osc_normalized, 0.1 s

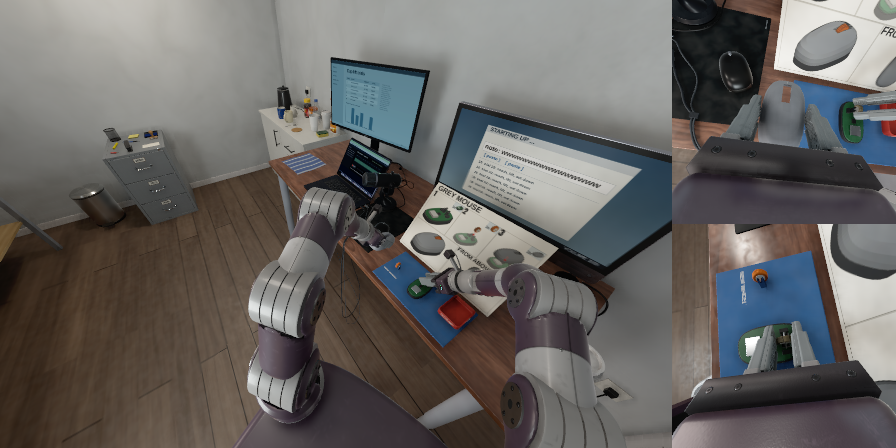R 590 33 45, 25 62 -75, 92 -39 -1, 24. L 604 229 134, 67 -29 -68, -39 -92 1, 61. Base. Camera 13 47 756, 61 41 -68, 56 -83 0

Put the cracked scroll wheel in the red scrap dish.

[-0.002, -0.004, 0.005, 0.000, 0.000, 0.000, 0.63, 0.000, 0.000, 0.000, 0.000, 0.000, 0.000, -0.17, 0.000, 0.000, 0.000]
